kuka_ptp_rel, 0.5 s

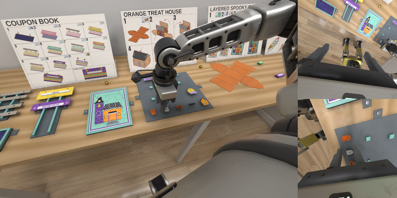R joints 112 55 -121 128 -88 72 -8, 343 -206 53, 0 1 -100, 97 -23 0, 34. L joints 163 24 -131 75 150 -109 37, 362 178 454, 0 0 -100, 0 -100 0, 110. Torso joints 360. Base. Head -27 48. Camera 110 -36 407, 59 -30 -75, -46 -89 0

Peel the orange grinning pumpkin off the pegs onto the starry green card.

R: PTP_REL {A1 0.74, A2 17.91, A3 -1.17, A4 1.60, A5 -3.93, A6 5.42, A7 -14.20}
L: PTP_REL {A1 -0.04, A2 -0.08, A3 0.02, A4 -0.34, A5 0.00, A6 -0.22, A7 -0.12}
SET_torso({t1 -1.2})
